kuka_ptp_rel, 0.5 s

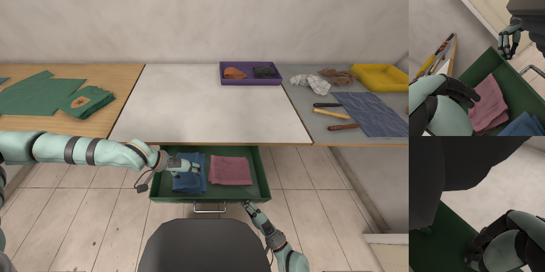R joints -44 0 -4 116 137 -54 -113, 242 -154 754, 71 40 -57, 50 28 82, 0, tips 12 35 103, 18 42 105, 4 39 105. L joints 71 65 -87 133 66 -30 18, 328 60 843, 2 -17 -99, -13 98 -17, 60, tips 13 -3 105, 18 -76 105, 3 -76 105. Torso joints 216. Base. Head 0 45. Camera 152 1 1329, 59 0 -81, 0 -100 0

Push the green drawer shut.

R: PTP_REL {A1 6.64, A2 1.18, A3 -1.67, A4 -0.80, A5 -2.98, A6 9.88, A7 -1.18}
R: GRIP(0.2)
L: PTP_REL {A1 0.10, A2 0.09, A3 0.07, A4 0.15, A5 0.04, A6 -0.09, A7 0.11}
